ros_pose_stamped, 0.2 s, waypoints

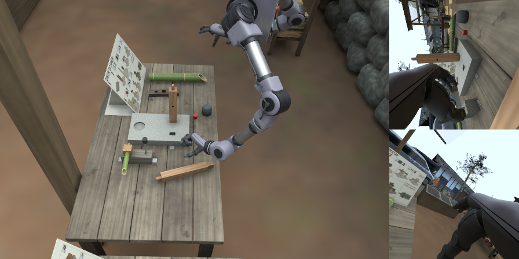R 278 -300 226, 56 -10 -82, 81 -14 57, 96, tips 15 -12 123, 26 105 124, 5 106 125, -11 40 66, -27 38 60. L 153 478 127, 73 31 -61, -45 89 -10, 54, tips 15 -12 124, 24 -81 126, 5 -81 125, -11 -40 66, -27 -38 59. Base. Camera -110 1323 1327, 16 -62 -76, -95 -31 5
right_pose: {position: {x: 0.2782, y: -0.2996, z: 0.2263}, orientation: {x: 0.731, y: 0.613, z: 0.192, w: 0.229}}
right_gripper: {position: 0.0960}
right_thumb: {thumb_x: 0.0150, thumb_y: -0.0123, thumb_z: 0.1230}
right_index: {index_x: 0.0259, index_y: 0.1054, index_z: 0.1244}
right_middle: {middle_x: 0.0050, middle_y: 0.1064, middle_z: 0.1253}
right_ring: {ring_x: -0.0113, ring_y: 0.0397, ring_z: 0.0659}
right_little: {little_x: -0.0270, little_y: 0.0376, little_z: 0.0596}
left_pose: {position: {x: 0.1526, y: 0.4781, z: 0.1271}, orientation: {x: -0.231, y: 0.866, z: 0.060, w: 0.440}}
left_gripper: {position: 0.0540}
left_thumb: {thumb_x: 0.0149, thumb_y: -0.0122, thumb_z: 0.1240}
left_index: {index_x: 0.0236, index_y: -0.0811, index_z: 0.1256}
left_middle: {middle_x: 0.0050, middle_y: -0.0813, middle_z: 0.1251}
left_ring: {ring_x: -0.0113, ring_y: -0.0400, ring_z: 0.0657}
left_little: {little_x: -0.0271, little_y: -0.0380, little_z: 0.0594}
base: {forward: 0.0000, left: 0.0000, turn_left: 0.000}

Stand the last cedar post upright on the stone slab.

right_pose: {position: {x: 0.2785, y: -0.2998, z: 0.2265}, orientation: {x: 0.731, y: 0.613, z: 0.192, w: 0.230}}
right_thumb: {thumb_x: 0.0150, thumb_y: -0.0120, thumb_z: 0.1231}
right_ring: {ring_x: -0.0111, ring_y: 0.0397, ring_z: 0.0666}
right_little: {little_x: -0.0268, little_y: 0.0375, little_z: 0.0599}
left_pose: {position: {x: 0.1503, y: 0.5035, z: 0.1152}, orientation: {x: -0.254, y: 0.893, z: 0.060, w: 0.367}}
left_gripper: {position: 0.0541}
left_thumb: {thumb_x: 0.0147, thumb_y: -0.0117, thumb_z: 0.1239}
left_index: {index_x: 0.0236, index_y: -0.0807, index_z: 0.1253}
left_middle: {middle_x: 0.0050, middle_y: -0.0810, middle_z: 0.1248}
left_ring: {ring_x: -0.0116, ring_y: -0.0405, ring_z: 0.0650}
left_little: {little_x: -0.0274, little_y: -0.0379, little_z: 0.0589}
base: {forward: -0.0001, left: 0.0002, turn_left: 0.000}
